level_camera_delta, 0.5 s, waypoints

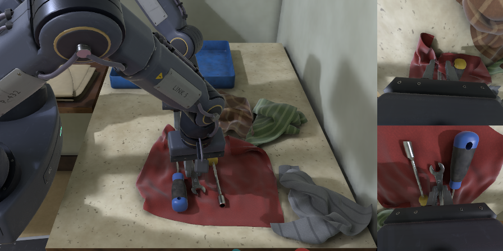R 11 591 642, -4 97 24, -99 0 -16, 13. L -6 576 762, 1 99 -15, 100 0 8, 27. Base. Camera 611, 0 59 81, 100 0 0

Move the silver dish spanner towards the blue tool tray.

R500495501504500501490 L504497470488493498496
